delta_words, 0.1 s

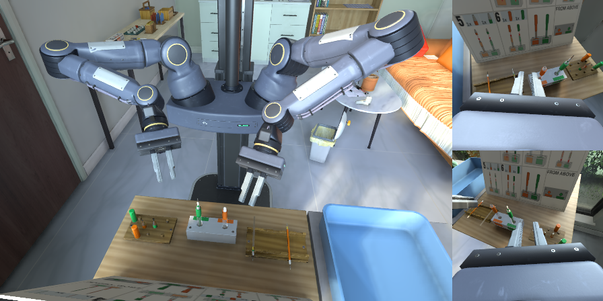R -153 473 490, 27 55 -79, -95 0 -32, 22. L 53 494 429, -36 61 -70, -89 0 46, 15. Base. Camera 1401, 0 62 78, 100 0 0

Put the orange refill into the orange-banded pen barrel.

R right 0 L right 29 down 5 near 13 tipaway 11 ccw 5 tipright 5 B500500500
